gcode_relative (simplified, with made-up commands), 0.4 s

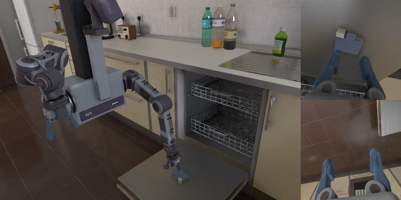R 349 -301 928, 0 0 -100, 0 100 0, 72. L 309 287 356, 0 23 -97, -100 0 0, 37. Base. Camera 1025 -491 1316, -68 59 -43, 68 73 -7

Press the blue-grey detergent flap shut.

T2 G91 G1 X0.4 Y-4.9 Z33.2 A0.0 B0.0 C0.0 S71.5
